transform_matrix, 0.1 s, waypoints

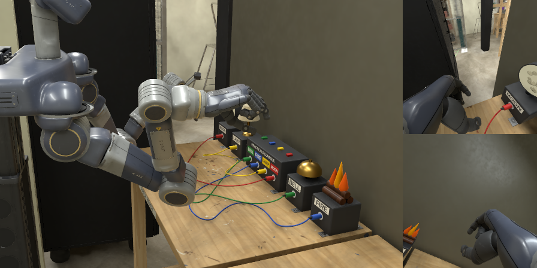R 499 -317 389, 72 0 -69, 69 0 72, 14, tips 15 26 124, 15 68 125, 7 43 74, -10 40 66, -22 39 59. L 519 544 144, 50 7 -86, 14 -99 0, 32, tips 15 -14 124, 15 -80 125, 7 -43 74, -10 -40 66, -22 -39 59. Base. Camera 186 -1174 676, 20 92 -33, 98 -21 2
right matrix: -0.001 0.690 0.723 0.499 1.000 0.003 -0.001 -0.317 -0.003 0.723 -0.690 0.389; gripper: 0.014; thumb: 0.015 0.026 0.124; index: 0.015 0.068 0.125; middle: 0.007 0.043 0.074; ring: -0.010 0.040 0.066; little: -0.022 0.039 0.059
left matrix: 0.854 0.143 0.500 0.519 0.123 -0.990 0.074 0.544 0.505 -0.002 -0.863 0.144; gripper: 0.032; thumb: 0.015 -0.014 0.124; index: 0.015 -0.080 0.125; middle: 0.007 -0.043 0.074; ring: -0.010 -0.040 0.066; little: -0.022 -0.039 0.059
base: 0.000 0.000 0.000

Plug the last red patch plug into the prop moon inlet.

right matrix: -0.001 0.691 0.723 0.499 1.000 0.002 0.000 -0.317 -0.002 0.723 -0.691 0.389; thumb: 0.015 0.025 0.124; middle: 0.007 0.043 0.073; ring: -0.010 0.040 0.065; little: -0.021 0.039 0.059
left matrix: 0.856 0.143 0.496 0.485 0.124 -0.990 0.071 0.539 0.501 0.000 -0.865 0.173; index: 0.015 -0.081 0.125; middle: 0.007 -0.043 0.073; ring: -0.010 -0.041 0.066; little: -0.021 -0.039 0.060
